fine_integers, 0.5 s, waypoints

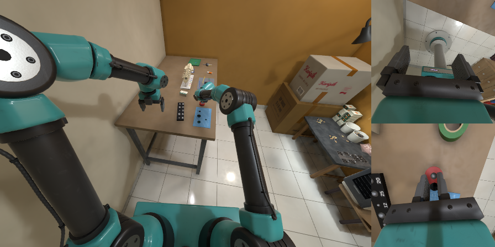R 894 -97 60, 51 8 -86, 16 -99 1, 19. L 550 206 257, 0 0 -100, 0 -100 0, 94. Camera 49 4 699, 67 3 -74, 5 -100 0
89424,-9728,6009,-29828,-2468,-8239,1906,54955,20579,25662,31405,-4,-2,9400

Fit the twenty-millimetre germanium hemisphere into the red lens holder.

90439,-9484,5576,-29869,-2386,-8015,1650,54972,20577,25655,31407,-7,2,9400
